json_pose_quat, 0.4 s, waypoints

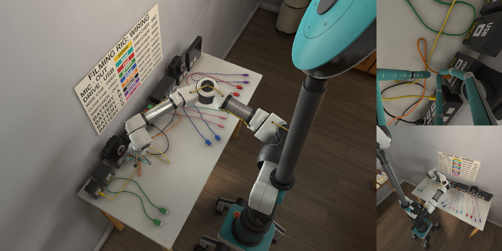R 689 67 48, 34 -3 -94, 94 -7 34, 15, tips 0 -29 167, 9 1 199, -3 1 199. Base. Camera 146 500 1367, 25 -47 -85, -88 -47 0
{"arm": {"position": [0.689, 0.067, 0.048], "rotation": [0.127, 0.722, 0.670, 0.116], "gripper": 0.015, "thumb": [0.000, -0.029, 0.167], "index": [0.009, 0.001, 0.199], "middle": [-0.003, 0.001, 0.199]}, "base": [0.000, 0.000, 0.000]}

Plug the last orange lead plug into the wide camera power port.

{"arm": {"position": [0.704, 0.066, 0.047], "rotation": [0.129, 0.723, 0.669, 0.118], "gripper": 0.027, "index": [-0.012, 0.001, 0.192], "middle": [0.018, 0.003, 0.191]}}
